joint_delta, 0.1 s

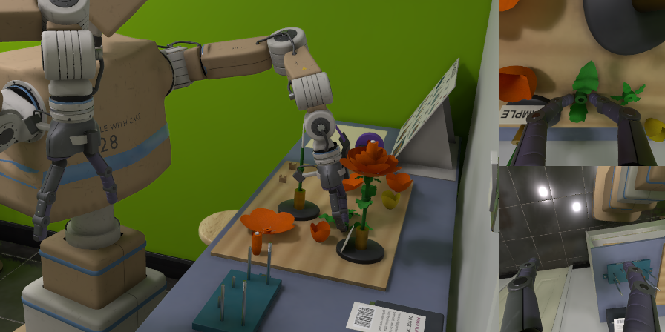R joints 164 40 -137 108 -84 47 48, 332 -364 235, 0 0 -100, 0 100 0, 126, tips 0 -74 146, 0 74 147. L joints 109 21 -114 83 -69 -1 76, 532 238 27, 30 7 -95, -25 97 0, 22, tips 0 19 146, 0 -19 147. Torso joints 387. Base. Camera 963 -981 651, -45 81 -36, 87 50 4

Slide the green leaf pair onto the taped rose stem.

Rt500500500i500500500 L500500500500500500500491t500495500i500505500 B500500500
